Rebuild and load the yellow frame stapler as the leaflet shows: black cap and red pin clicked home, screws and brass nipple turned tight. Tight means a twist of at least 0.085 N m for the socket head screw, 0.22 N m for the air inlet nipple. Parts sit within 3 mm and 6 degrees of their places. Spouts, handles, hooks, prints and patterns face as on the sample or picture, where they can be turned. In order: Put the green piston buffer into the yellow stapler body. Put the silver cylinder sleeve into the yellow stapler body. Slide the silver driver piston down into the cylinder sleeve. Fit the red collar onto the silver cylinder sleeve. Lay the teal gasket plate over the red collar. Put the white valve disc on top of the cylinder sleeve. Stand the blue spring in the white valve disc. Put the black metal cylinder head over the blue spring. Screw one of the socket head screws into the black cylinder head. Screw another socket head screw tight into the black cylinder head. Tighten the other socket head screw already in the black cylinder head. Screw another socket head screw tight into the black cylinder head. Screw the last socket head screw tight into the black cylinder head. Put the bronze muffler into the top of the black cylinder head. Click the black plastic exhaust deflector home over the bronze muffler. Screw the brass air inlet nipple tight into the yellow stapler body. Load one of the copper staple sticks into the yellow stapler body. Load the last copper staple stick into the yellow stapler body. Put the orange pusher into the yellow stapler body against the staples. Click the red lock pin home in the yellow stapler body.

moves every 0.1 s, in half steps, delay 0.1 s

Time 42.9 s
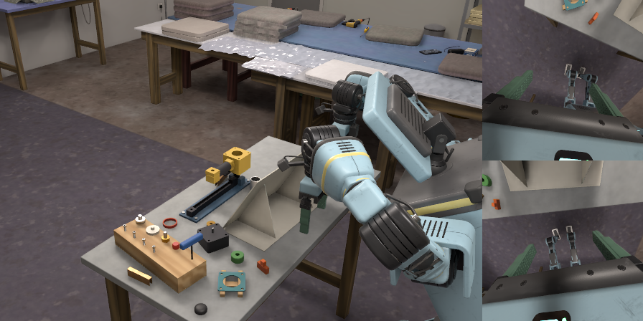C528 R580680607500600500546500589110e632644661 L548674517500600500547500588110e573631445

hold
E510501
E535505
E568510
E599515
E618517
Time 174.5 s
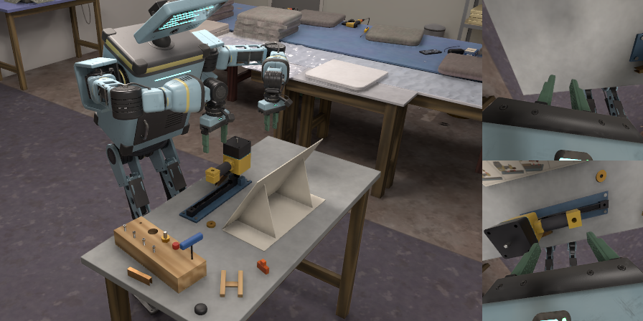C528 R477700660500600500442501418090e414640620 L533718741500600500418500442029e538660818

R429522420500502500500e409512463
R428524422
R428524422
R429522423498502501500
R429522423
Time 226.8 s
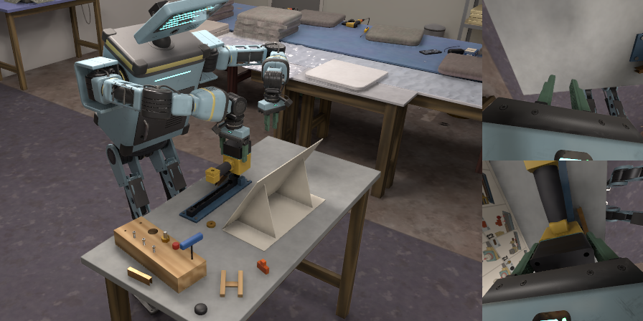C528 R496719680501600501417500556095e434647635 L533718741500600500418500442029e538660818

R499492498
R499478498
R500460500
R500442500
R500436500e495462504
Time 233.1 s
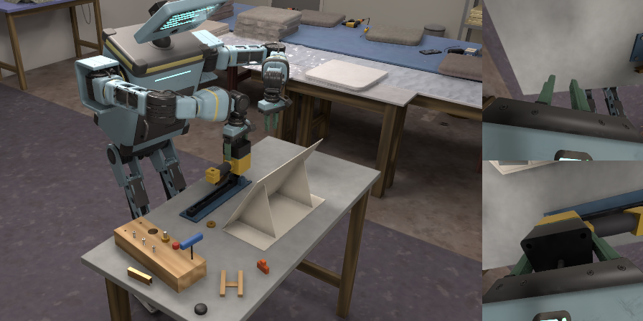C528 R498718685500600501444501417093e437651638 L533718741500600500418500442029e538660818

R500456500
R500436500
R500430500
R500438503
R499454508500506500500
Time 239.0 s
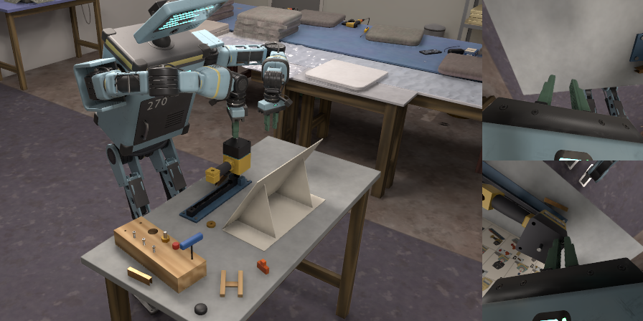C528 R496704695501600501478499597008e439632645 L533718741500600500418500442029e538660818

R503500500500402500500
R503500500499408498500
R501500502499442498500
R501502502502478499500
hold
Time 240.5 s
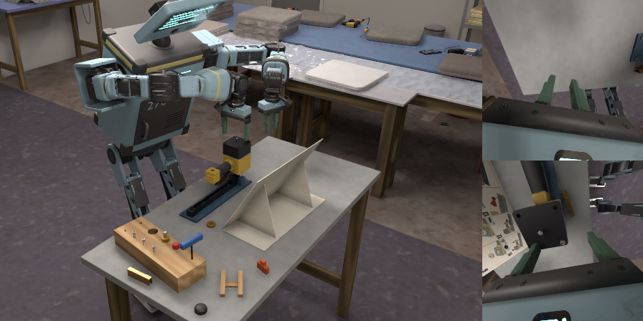C528 R497704695501600500417500556096e439637644 L533718741500600500418500442029e538660818

R502494489
R503488475
R506490455
R507500447
R505522461
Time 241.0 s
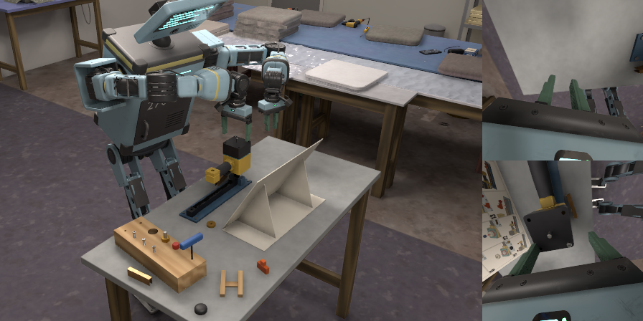C528 R498702690501600500417500556096e437636641 L533718741500600500418500442029e538660818

R504544482
R502558496e504524499
R500560500
R500550500
R500538500
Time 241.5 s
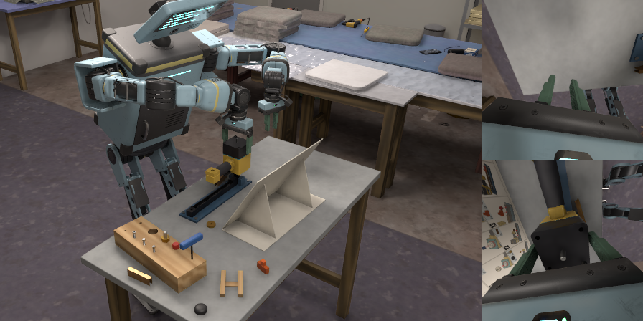C528 R499714684501600500417500556096e437642639 L533718741500600500418500442029e538660818

R500520500
hold
hold
hold
R500498500500500500477
hold
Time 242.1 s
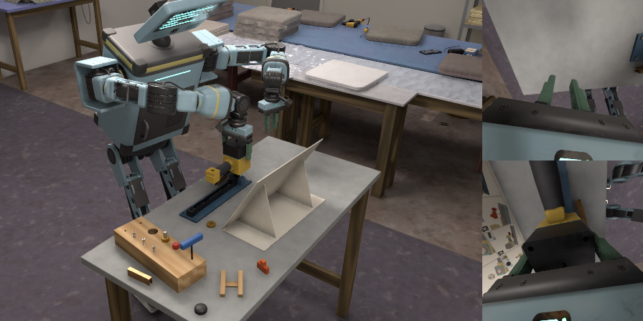C528 R499719684501600501417500556096e438645639 L533718741500600500418500442029e538660818

R500500500
hold
hold
hold
R498500501500500500490
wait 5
R498500501500500500514
hold
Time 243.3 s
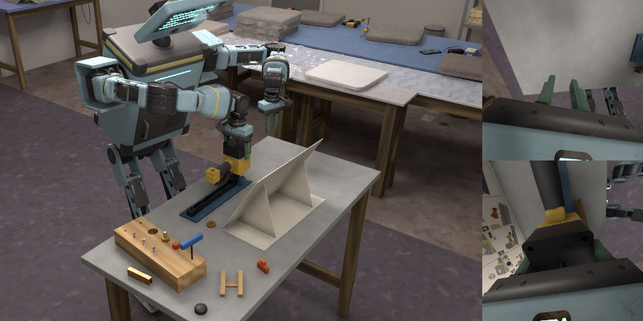C528 R499719684501600501417500556080e438645639 L533718741500600500418500442029e538660818

hold
hold
R502492499
R502476499
R500454500
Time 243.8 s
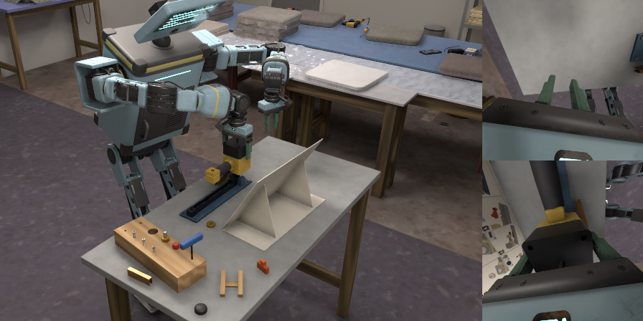C528 R499718684501600501417500556094e437645639 L533718741500600500418500442029e538660818

R498438501
R500428500
R500430500
R498440497500496500500
R493454490500490500500
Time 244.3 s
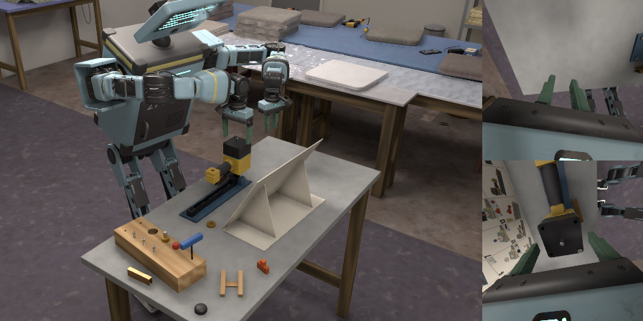C528 R499700684501600500417501556094e436636639 L533718741500600500418500442029e538660818

R481472475501484502500
R466486453501478502500
R452502434500474500500e446500448
R443514422500472500500e432506441
R439522416500470500500e424512440
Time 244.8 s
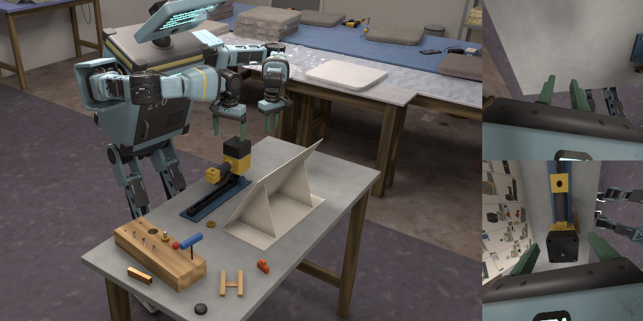C528 R490696672501600501408501539094e427633631 L533718741500600500418500442029e538660818

R436524413500470500500e419516443
R436524413498470501500e420518451
R435524414498470501500e420518458
R436524416501470502500e415522461
R437522414501470502500e416520469
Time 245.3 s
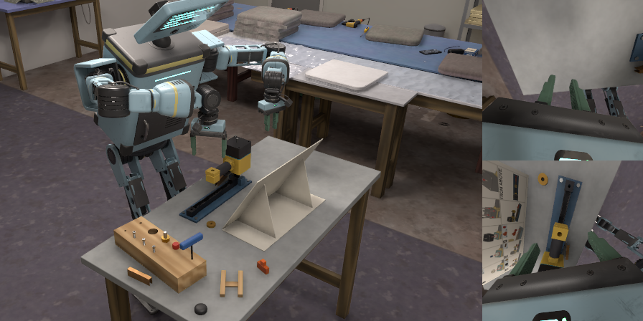C528 R473702649501600501401501511094e405638617 L533718741500600500418500442029e538660818

R436524413498472501500e415518474
R437524414498472501500e420518481
R437524414500470500500e421522485
R437522414500470500500e423516491
R435526414498470501500
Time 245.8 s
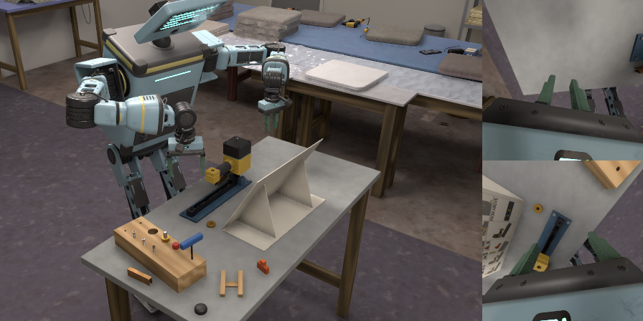C528 R456709625501600501401501483094e382643610 L533718741500600500418500442029e538660818

R437522414498470501500
R436524416500470500500
R437522414500470500500
R437522414500470500500
R437522414498470501500e459508506
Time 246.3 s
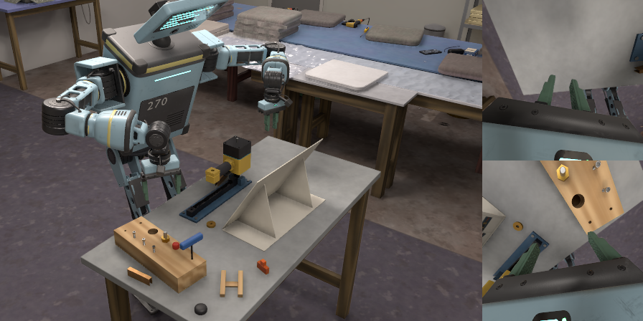C528 R439715601501600501410501456094e363649610 L533718741500600500418500442029e538660818

R439524416498470501500e465506507
R441524419500472500500e468508507
R448528432500476500500
R460530447498482501500
R477526467498488501500
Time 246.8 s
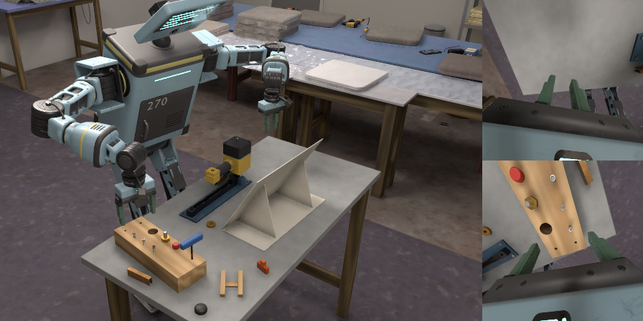C528 R423722580500600501424501435094e354651611 L533718741500600500418500442029e538660818

R489524486
R496516495
hold
hold
R501500502
hold
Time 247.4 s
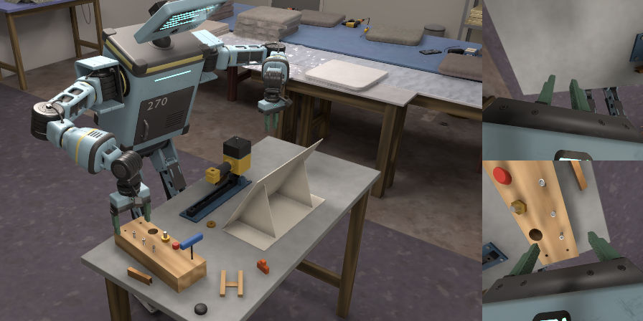C528 R421726577500600500426500433094e354653611 L533718741500600500418500442029e538660818

hold
hold
R502514499500498500460
R504528499500498500460
R503534500500500500460
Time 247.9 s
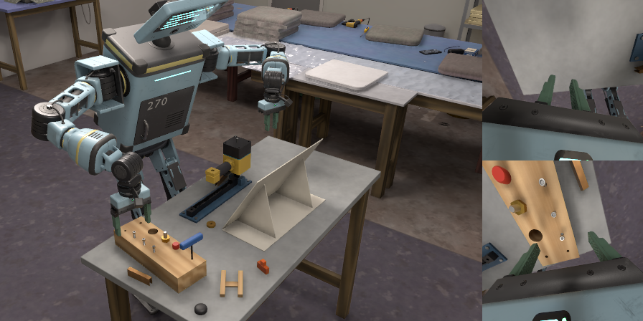C528 R421728577500600500426500432087e354654611 L533718741500600500418500442029e538660818

R500530500500500500460
R500518500500500500460
R500506500500500500470
hold
hold
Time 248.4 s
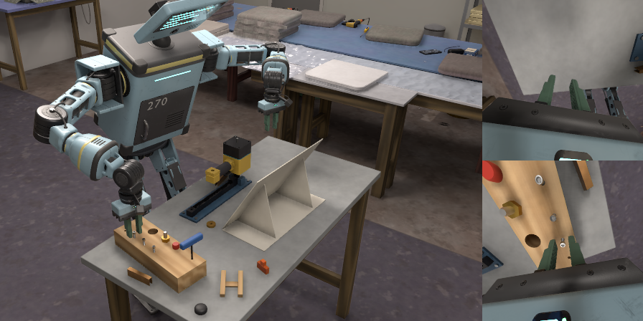C528 R421734577500600500426500432022e356656611 L533718741500600500418500442029e538660818

hold
R500500500500500500485
hold
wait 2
R500490500500500500497
R500476500
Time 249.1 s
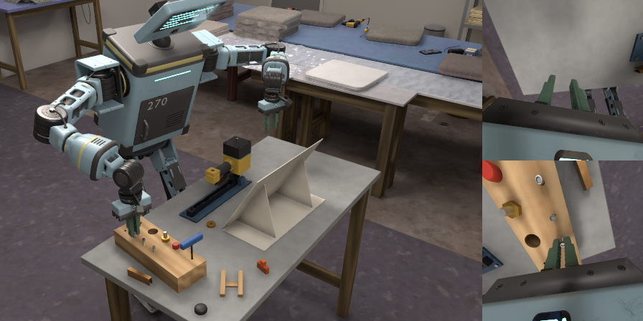C528 R421734577500600500426500432009e355656611 L533718741500600500418500442029e538660818

R500458500
R501442502
R504438505500498500500
R508446511500494500500
R523456527500488500500e503478500
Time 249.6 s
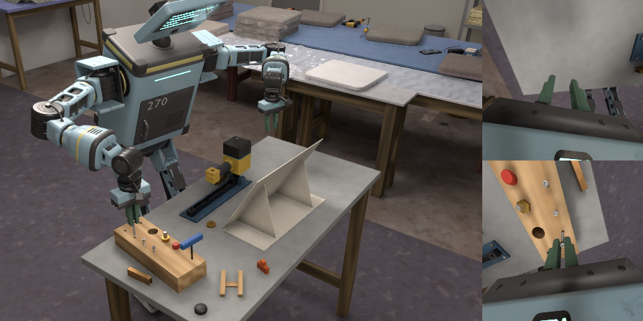C528 R422722578500600500427500432008e353652612 L533718741500600500418500442029e538660818

R543458550500482500500
R559462568500480500500
R567468578502480499500
R570472582502478499500
R571474584500478500500e558480494
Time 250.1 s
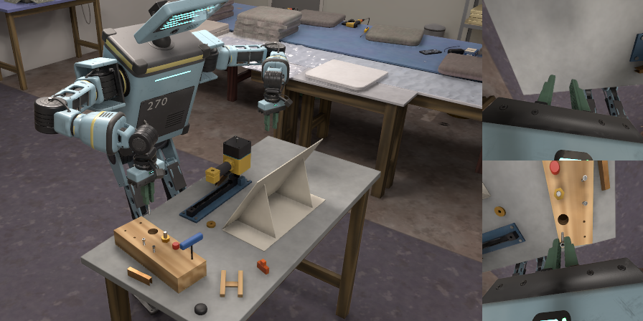C528 R434711592500600500438500421008e358648611 L533718741500600500418500442029e538660818

R571472584500480500500e562476496
R571472584500480500500e566482498
R571474584502480499500e568482501
R571472584502478499500
R570472582500478500500
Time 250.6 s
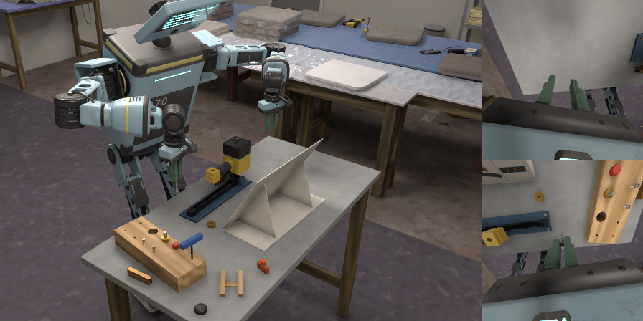C528 R453703615500600500455500411008e375643610 L533718741500600500418500442029e538660818

R570474582500480500500
R571472584502480499500
R570472585502480499500e585476526
R570472585500480500500
R570472582500478500500
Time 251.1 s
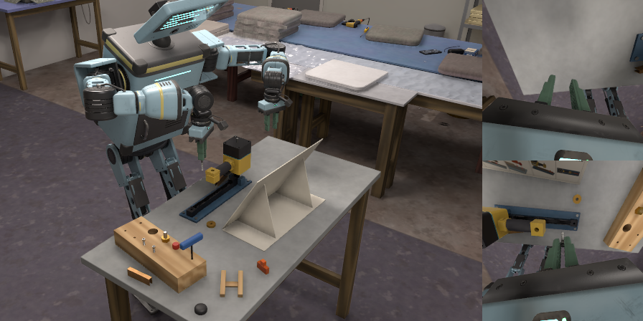C528 R472696638501600500474501403008e398637614 L533718741500600500418500442029e538660818

R571472584502478499500
R570474582502480499500
R568476579499480498500
R564478577499480498500e575484559
R556486568500484500500e562486556
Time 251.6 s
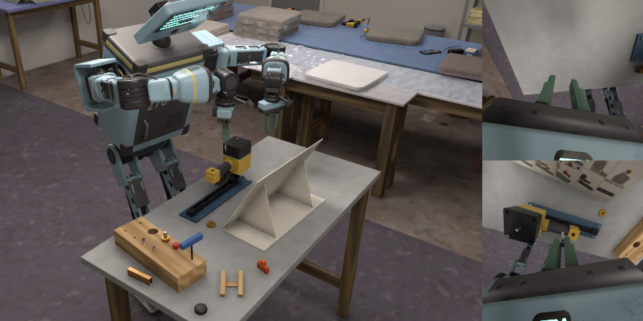C528 R491688661500600500493500400008e421634626 L533718741500600500418500442029e538660818

R543500550502488499500
R527512532502492499500
R512518513
R504516505
hold
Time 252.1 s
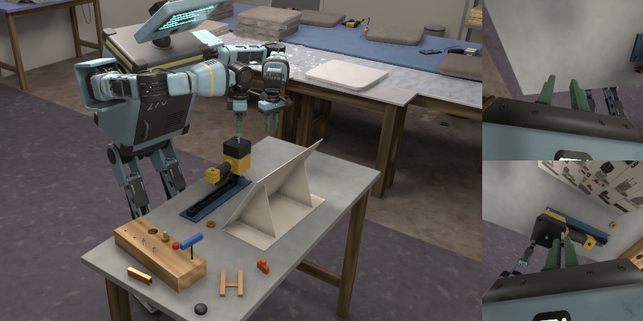C528 R501689673500600501504501400008e432634636 L533718741500600500418500442029e538660818

R500502500
hold
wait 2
R499506498498498501500
R496514498497498502500
R499516498
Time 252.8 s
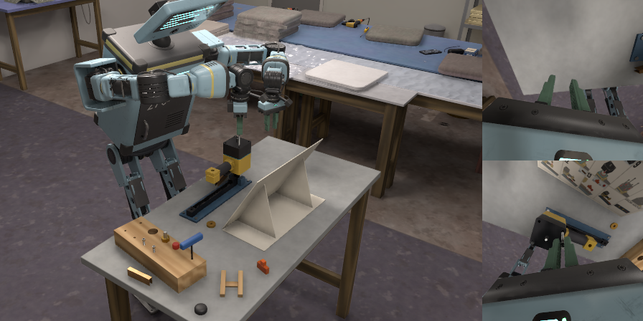C528 R501690673500600501504501400008e432635636 L533718741500600500418500442029e538660818

R503514500
R503512500
R500510500
R499506498
hold
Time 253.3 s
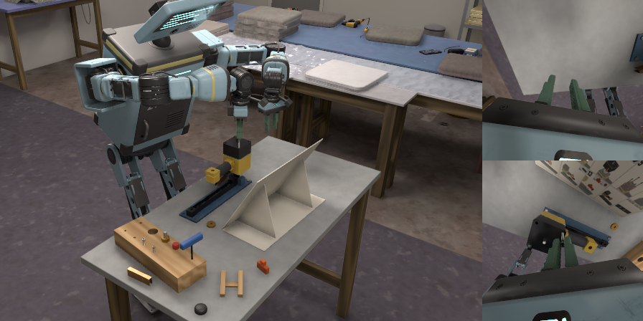C528 R501694673500600500504500400008e433636636 L533718741500600500418500442029e538660818

hold
R500500500
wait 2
R500512500
R500522500
R500532500
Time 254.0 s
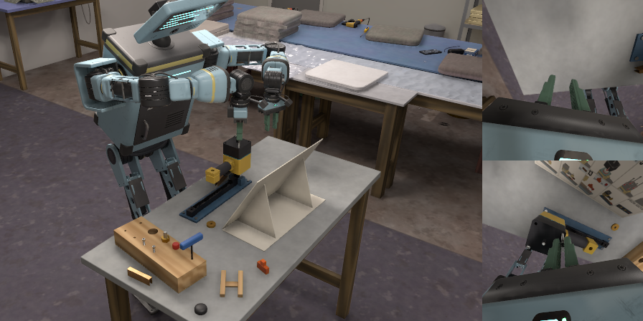C528 R501696673500600500504500400008e433637636 L533718741500600500418500442029e538660818

R500534500
R500530500
R500522500
R500518500
R500514500
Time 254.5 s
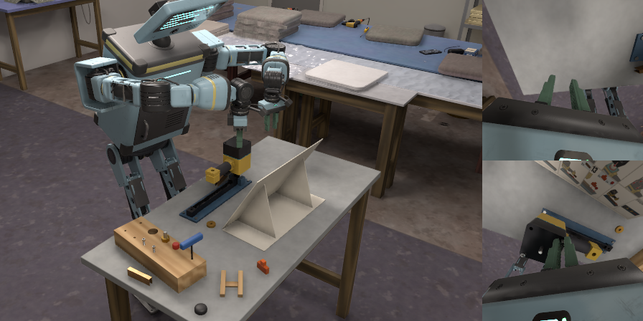C528 R501704673500600500504500400008e434641635 L533718741500600500418500442029e538660818

hold
R499504498
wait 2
R499504498498544501500
R499504498500586500500
R497504500499602498500e498486501
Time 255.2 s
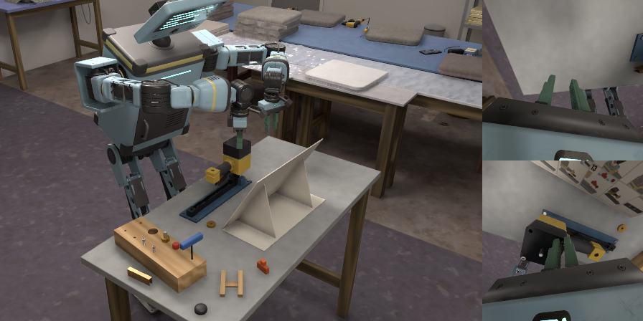C528 R501704673500600500492500400008e434642635 L533718741500600500418500442029e538660818

R497504500500604500500
R497504500500606500500
R497504500502606499500
R497504500502606499500e498486501
R497504500501606502500
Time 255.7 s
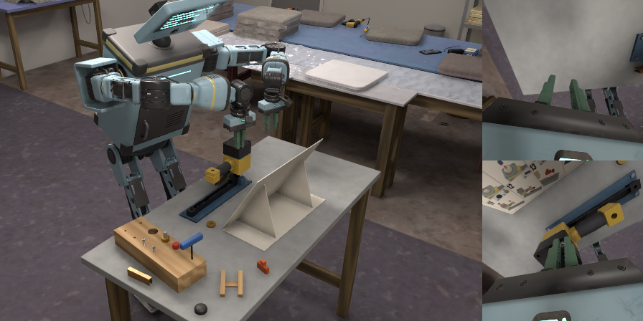C528 R501705673501600500413501450008e433639636 L533718741500600500418500442029e538660818

R498502501501604502500
R498502501500604500500
R498502501500604500500e499484506
R500502500501606502500
R500500500501606502500
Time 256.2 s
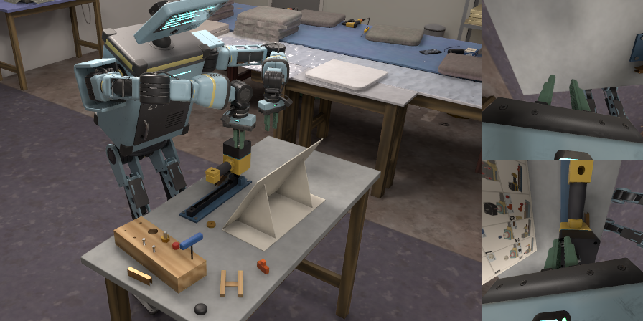C528 R501705673501600500410501544008e433635637 L533718741500600500418500442029e538660818

R500500500502604499500e502478509
R500500500502604499500
R500498500500604500500
R500498500500604500500
R502498499500604500500
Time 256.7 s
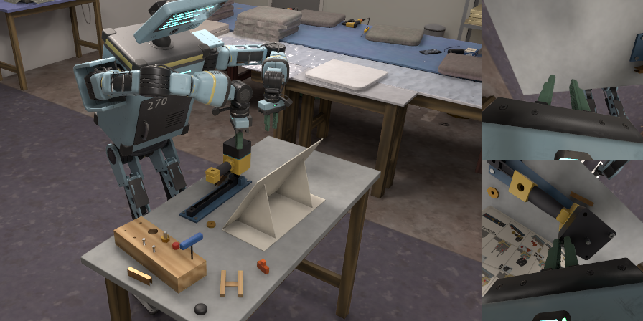C528 R501705673501600501488500599008e433630639 L533718741500600500418500442029e538660818

R502496499500604500500e502478513
R502496499500604500500
R502496499502604499500
R502494499502604499500e501472517
R502494499500604500500
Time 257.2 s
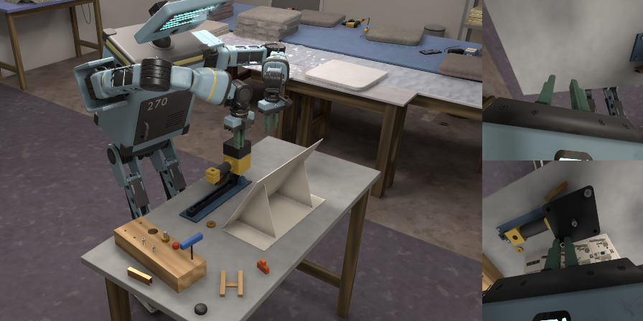C528 R501705673501600501575499566009e434625642 L533718741500600500418500442029e538660818

R502494499500604500500
R502492499500604500500
R502492499500604500500
R500492500500604500500
R500490500500596500500e499470526
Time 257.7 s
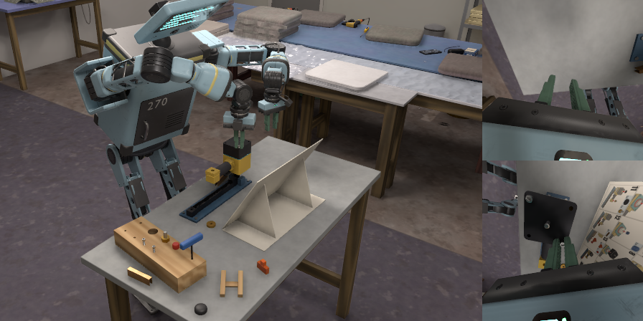C528 R501705673501600501597500474008e434618647 L533718741500600500418500442029e538660818

R500490500500560500500e499478518
Re496490505
hold
R500490500500500500500
R500490500500494500506
